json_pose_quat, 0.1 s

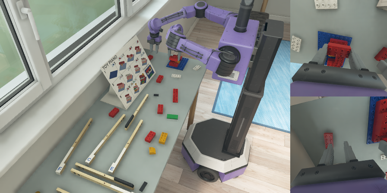R 607 -139 812, 0 0 -100, -100 -1 0, 32. L 444 -122 805, 0 1 -100, 100 2 0, 62. Base. Camera 12 1337 1763, 31 -68 -66, -91 -41 -1
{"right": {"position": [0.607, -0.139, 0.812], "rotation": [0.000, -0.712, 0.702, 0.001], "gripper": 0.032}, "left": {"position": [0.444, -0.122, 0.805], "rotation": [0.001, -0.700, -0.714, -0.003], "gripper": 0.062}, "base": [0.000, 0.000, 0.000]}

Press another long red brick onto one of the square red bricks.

{"left": {"position": [0.444, -0.123, 0.802], "rotation": [0.000, -0.700, -0.714, -0.002], "gripper": 0.052}}
